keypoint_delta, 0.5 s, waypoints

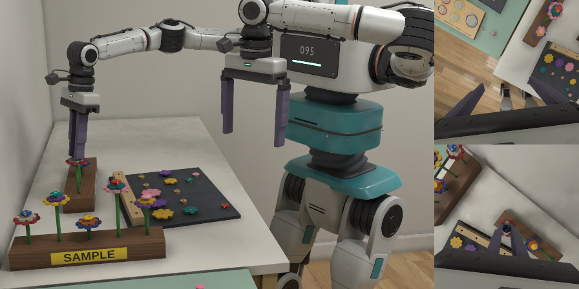R -366 446 1319, -11 99 -10, -65 1 76, 21. L 79 320 1085, 0 100 0, -75 0 66, 128. Camera 602, 0 30 95, 100 -1 0

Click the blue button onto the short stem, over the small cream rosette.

R500516499495500507507500494 L500500500
